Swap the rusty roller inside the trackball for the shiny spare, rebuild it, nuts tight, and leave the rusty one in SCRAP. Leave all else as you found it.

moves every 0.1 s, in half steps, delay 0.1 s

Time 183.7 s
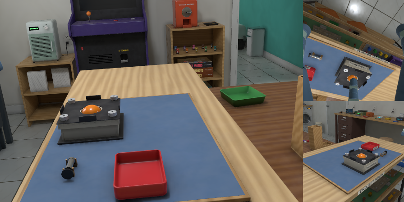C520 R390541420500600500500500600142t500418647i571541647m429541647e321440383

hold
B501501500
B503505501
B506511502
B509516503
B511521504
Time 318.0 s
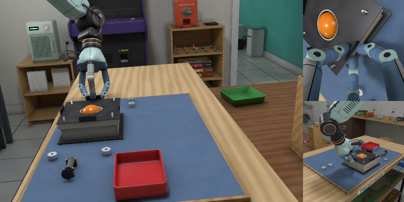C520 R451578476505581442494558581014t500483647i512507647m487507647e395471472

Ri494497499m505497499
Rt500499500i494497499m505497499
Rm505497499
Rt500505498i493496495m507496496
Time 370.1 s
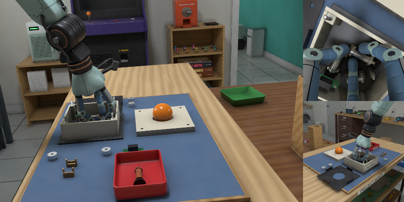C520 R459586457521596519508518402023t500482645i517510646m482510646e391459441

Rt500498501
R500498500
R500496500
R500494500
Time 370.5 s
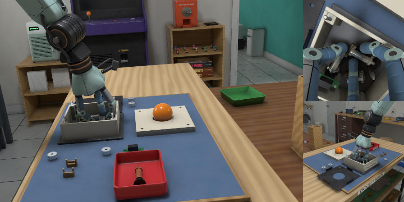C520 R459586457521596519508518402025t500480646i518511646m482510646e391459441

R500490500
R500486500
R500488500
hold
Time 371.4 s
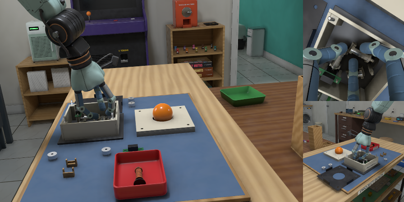C520 R459582457521596519508518402025t500480646i518511646m482510646e388456441

R501456496496484497500
R509466489491468495500
R515478478487456494500
R521486471485450492500
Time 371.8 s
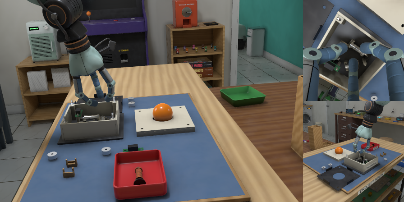C520 R459572456521596519522514404025t500480646i518511646m482510646e383453440

R522492469485448492500
R522496469485448494500
R524498467485448494500
R525500461483438492500
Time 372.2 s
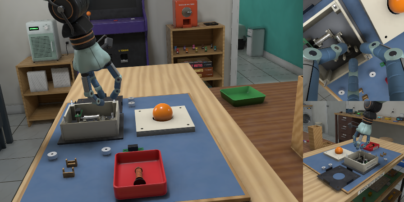C520 R464570449519597516558502419025t500480646i518511646m482510646e385454439

R530500454481424490500
R535500445477412491500
R539500443475408491500
R541502440475404491500
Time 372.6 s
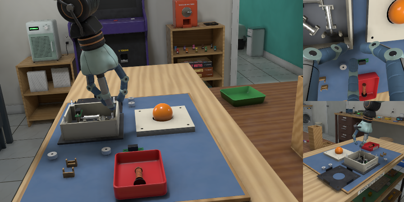C520 R471570439517598512592488463025t500480646i518511646m482510646e390457436

R541504440477402493500
R537514445477402495500
R534528449477404495500
R525542463477410497500
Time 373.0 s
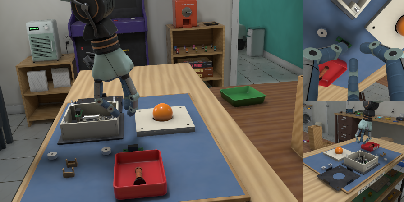C520 R479571426515599507591483537025t500480646i518511646m482510646e397464432

R515548478480418499500
R507544491484434498500
R502536498490450499500
R500520500494472499500
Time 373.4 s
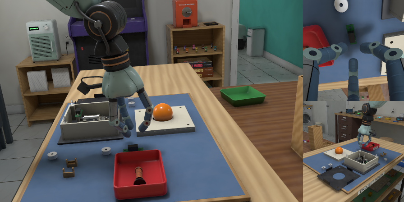C520 R483581420514599502553491584025t500480646i518511646m482510646e403470430

hold
R500500500500500500500
hold
hold
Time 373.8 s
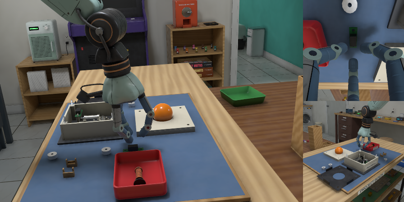C520 R483583420514599501542493591025t500480646i518511646m482510646e404472430

R500518500500502500500
R500534500
R500536500500502500500
R500528500
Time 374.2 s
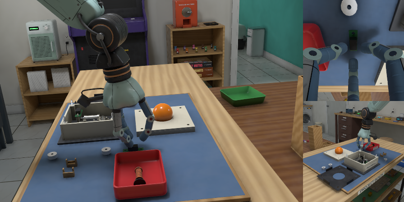C520 R483587420514599501543493590025t500480646i518511646m482510646e406473430

R500514500
hold
hold
Rt500504500i497498500m504498500
hold
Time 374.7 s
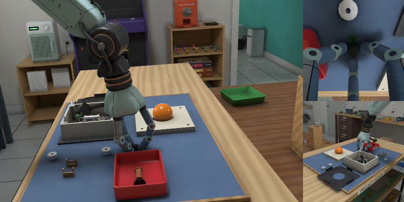C520 R483591420514599501543493590025t500480646i518511646m482510646e407475429

Rt500504500i497498500m504498500
Rt500504500i497498500m504498500
Rt500504500i497498500m504498500
Rt500505500i497498500m504498500
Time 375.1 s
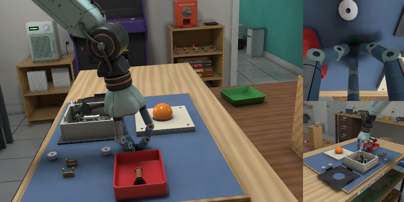C520 R483591420514599501543493590016t500484646i515509646m486508647e407475429

Rt500501499i499499499m502499499
Rt500503498i495497497m505497497
R500498500t500505497i493496496m507496496
R500484500i493496497
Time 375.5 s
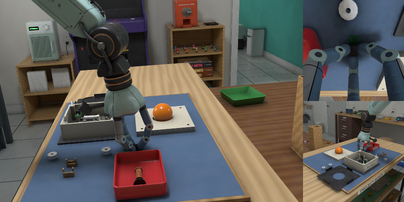C520 R483591420514599501543493590013t500486646i514508646m488507647e407475429

R500464500
R498440500
R495426505500500502500
R479426525501500504500i494496497
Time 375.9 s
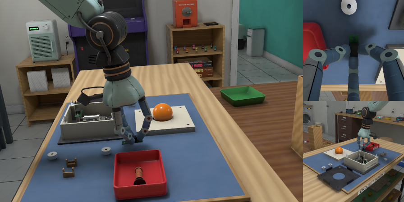C520 R483583420514599501543493590012t500486646i513508646m489506646e404471430

R463436543
R451462557498500502500
R447486559
R454498554501500504500
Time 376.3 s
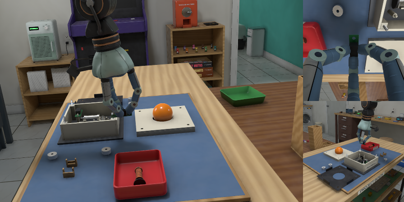C520 R476570428512599500543494590012t500486646i513508646m489506646e395462434

R461500545
R467504539
R468506534500500502500
R472514532
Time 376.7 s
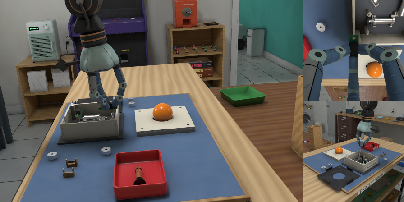C520 R467570439511599500544495590012t500486646i513508646m489506646e389457438

R475522529500500502500
R484526518
R493528507
R498520502
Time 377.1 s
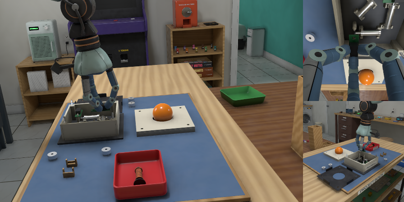C520 R462574445510599500544495590012t500486646i513508646m489506646e388457440

Ri495495497m505497498
hold
hold
R498510498503500496500
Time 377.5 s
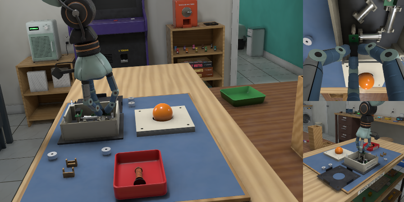C520 R461577445510600500544495590012t500486646i513507646m489506646e390457441

R498520498505502491500
R498520498503502492500
R500518498
R500512500
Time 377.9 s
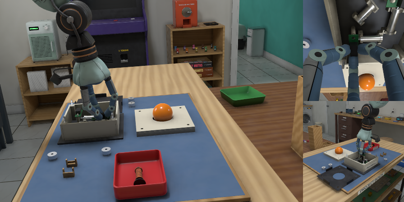C520 R461580445515599503544491589012t500486646i513507646m489506646e390457440

R500504500
hold
hold
Rt500503499i497498498m501499499
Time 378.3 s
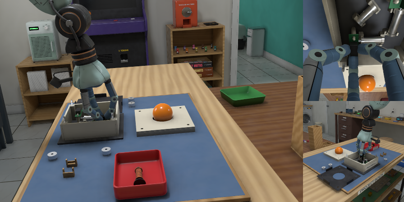C520 R461581445515599503544491589011t500486646i514507646m490506646e390458440

Rt500499500i499500500m500499500
Rt500498500i502501500m498501500
Rt500496500i503502500m497502500
Ri503501500
hold
Ri500499500m497502501
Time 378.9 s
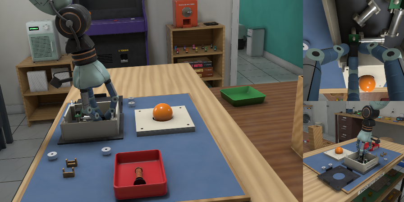C520 R461581445515599503544491589017t500483646i516509646m489506645e390458440

hold
R500494500m497502502
R500486500i499500500m496502502
R500478500
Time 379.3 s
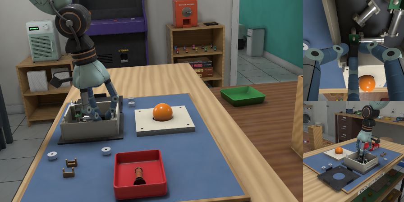C520 R461581445515599503544491589018t500482646i517508646m487508645e390458440

R500474500i500501500
R500480500t500499500m499501500
R500490500
hold
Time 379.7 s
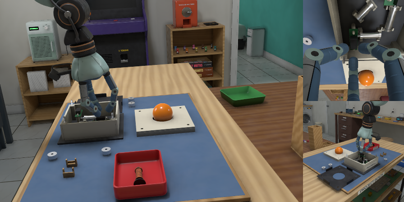C520 R461576445515599503544491589020t500482646i516509646m484509647e387456440

hold
hold
R513484504500504502500t500488500i511507500m489506500
R525470509501508504500t500476500i521512500m479512500
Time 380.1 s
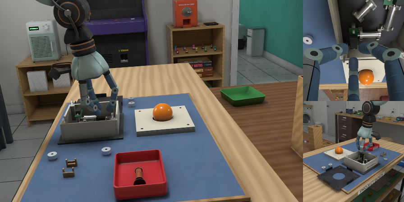C520 R461575445515599503544491589022t500481646i517509646m484509647e387456440

R536474512501510506500
R542486515501510506500i512507500
R549494518501508504500
R553496520501508504500
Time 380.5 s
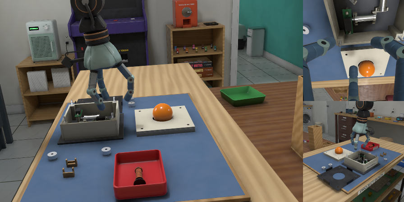C520 R470570447511599502551493586067t500458646i536521646m464521647e390458441

R561498522499512506500
R571500523499514506500
R571502523501512506500
R563502522501512506500
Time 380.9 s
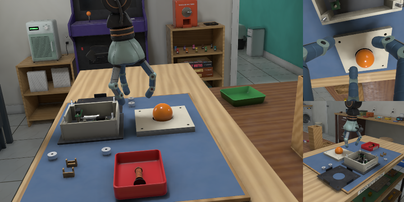C520 R484570452506600500559496581069t500457646i537521646m463521647e401468443

R555502521501510504500
R551504518500508502500
R548510516501508504500
R544516515499510504500
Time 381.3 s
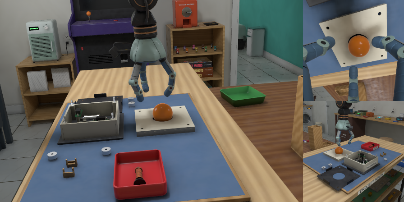C520 R496571456502600500565498576069t500457646i537521646m463521647e411481446

R532524510498508502500
R519526506500506502500
R508516503
R502506502
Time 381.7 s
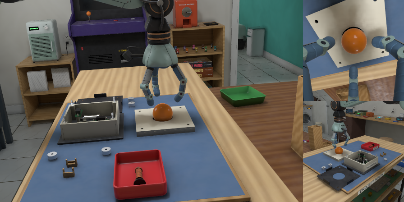C520 R502576458499600500569501572069t500457646i537521646m463521647e418494447

hold
hold
R500516500
R498534498
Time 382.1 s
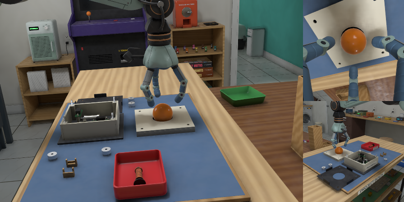C520 R502576459500600500569500572069t500457646i537521646m463521647e418495448

R500540498
R500538500
R500534500
R500524500
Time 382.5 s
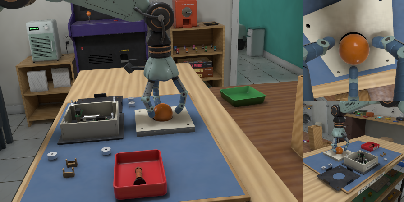C520 R502585458499600500569501572069t500457646i537521646m463521647e419497448

R500512500
hold
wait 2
Rt500505500i496498500m504498500
hold
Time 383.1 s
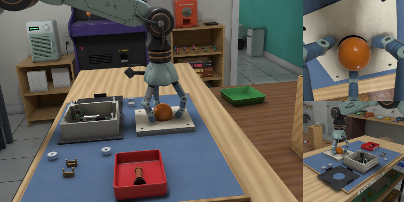C520 R502587458499600500569500573069t500457646i537521646m463521647e420499448

Rt500505500i496498500m504498500
Rt500505500i496498500m504497500
Rt500505500i496498500m504497500
Rt500505500i496498500m504497500
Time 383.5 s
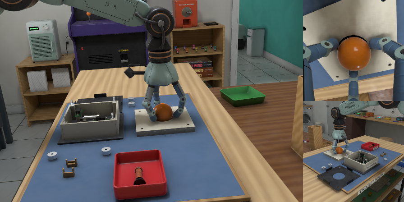C520 R502587458499600500569500573057t500464646i532519646m468518647e420499448

Rt500499500i499499500m505498500
Rt500502499i497498499m504498499
Rt500506499i492495498m507496498
Rt500510497i488493496m511494496
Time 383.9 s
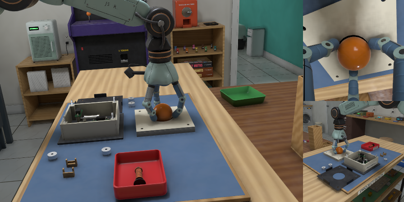C520 R502587458499600500569500573054t500465646i531518647m470517647e420499448

R500490500
R500474500
R498450500
R494426501t500508498
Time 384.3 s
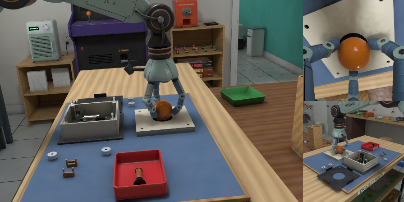C520 R502583458499600500569500573052t500467646i530517646m471517646e419497448

R476422499
R447432495
R420454492
R404478492
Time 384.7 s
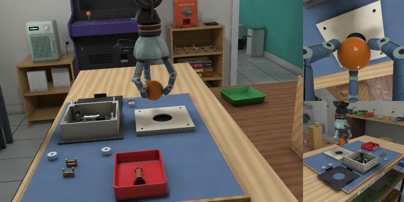C520 R494568458500600500569500572052t500466646i530517646m471517646e413484447

R400494492
R404498492
R414500493
R427500493
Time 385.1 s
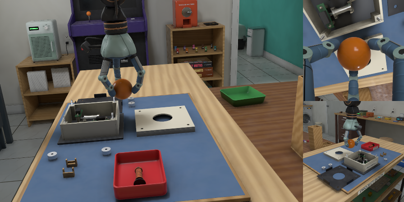C520 R472567456500600500569500573052t500466646i530517646m471517646e398465445

R439500494
R449500496
R453504496
R457510495i489494497m509493497
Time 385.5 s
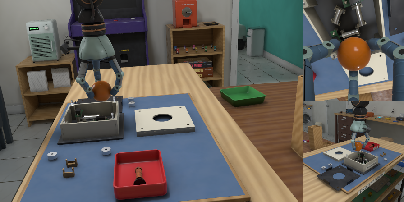C520 R459567455500600500569500573052t500466646i530517646m471517646e389457444

R463516497500502500500
R475524497
R488520500
R496510501
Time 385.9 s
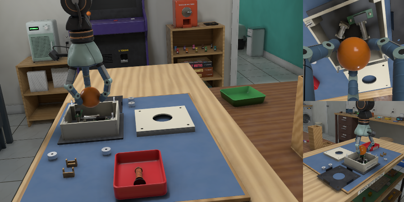C520 R452572454500600500569500572052t500466646i530517646m470516646e385454444

hold
hold
hold
R500516498
R501534496
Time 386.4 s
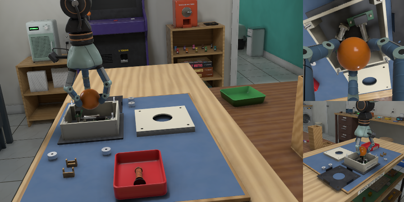C520 R452572455500600500569500572052t500466646i530517646m470516646e385455444

R501542496
R500540498
R500534500
R500522500
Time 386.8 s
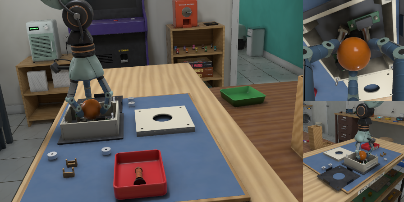C520 R452581454500600500569500572052t500466646i530517646m470516646e390458444

R500512500m510495497
hold
hold
Rt500507499i492495498m508496498
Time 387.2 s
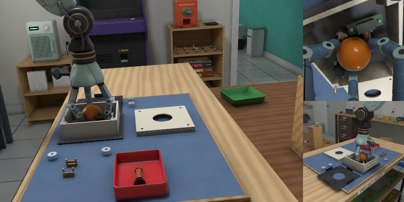C520 R452584454500600500569500572052t500466646i530517646m470516646e392459445

Rt500502499i497498499m503498499
Rt500499500i501501500m499500500
Rt500497500i503502500m497501500
Rt500495500i504502500m496502500
Rt500492500i507504500m493504500
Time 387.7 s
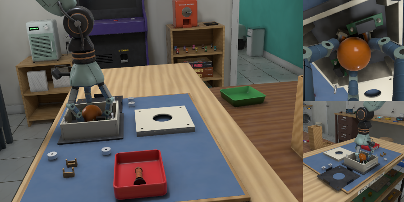C520 R452584454500600500569500572056t500464646i532518646m469517647e392459445

Rt500494500i504503500m495504500
hold
R500498500
R500488500
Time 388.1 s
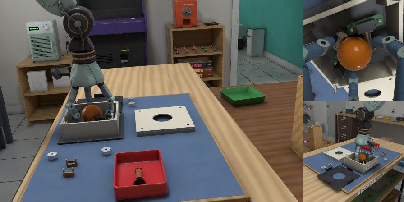C520 R452584454500600500569500572069t500457646i537522646m463521647e392459445

R500476500
R500466500
R500460500
R500460500
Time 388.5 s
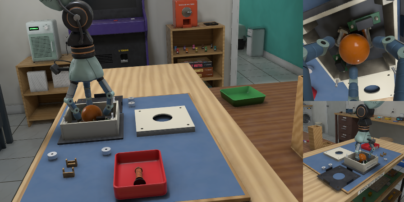C520 R452579454500600500569500572070t500457646i537522646m463521646e389457444

R500468500
R500482500
hold
hold
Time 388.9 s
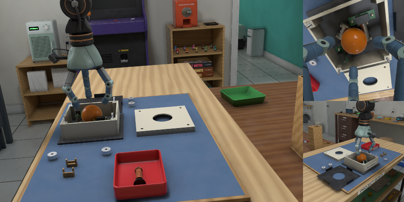C520 R452572454500600500569500572070t500457646i537522646m463521646e386455444

hold
R512500502498494500500t500488500i511506500m489506500
R525498505498488500500t500476500i521512500m479512500
R531500504500486500500t500467500i529516500m471517500
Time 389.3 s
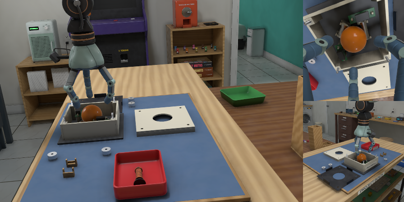C520 R454572454500600499567501574082t500450647i542525647m458524647e386455444

R531500504500488500500t500464495i532518495m468519495
R531500502500488500500t500466487i533519485m467519485
R531500504500486500500t500469481i529517482m471517482
R531500504498486500500t500481486i519511486m481511486
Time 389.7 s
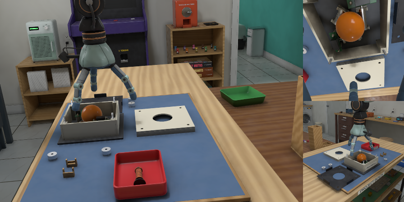C520 R461572455500600499559501580142t500406639i581547639m419547639e391459445

R535500504498486498500t500490492
R547500506500480498500t500494494
R560500509500474500500t500499498
R570502509498472500500
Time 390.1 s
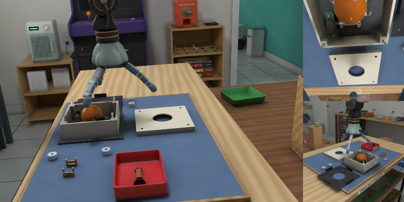C520 R470572456500600498547501588142t500391627i595555629m405555629e396463446

R576502511498468500500
R576500511498466500500
R578502508498468498500
R576514509498468498500
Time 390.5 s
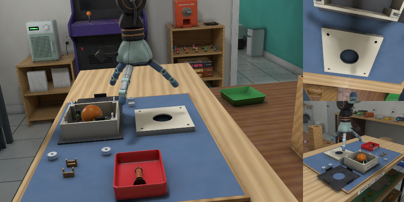C520 R487572458499600497525503597142t500391627i595555629m405555629e406475447

R570528509498468500500
R551542508498470500500
R531550504500474498500
R514544502500480498500
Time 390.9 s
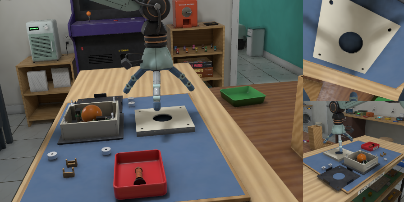C520 R500579460499600495501505600142t500391627i595555629m405555629e417492449

R506534499500486498500
R502518500500492498500
R500506500
hold
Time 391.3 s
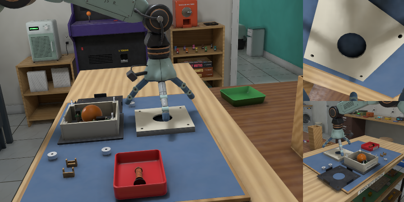C520 R501585460501600495492505600142t500391627i595555629m405555629e419497450

hold
R500512500
R500526500
R500530500
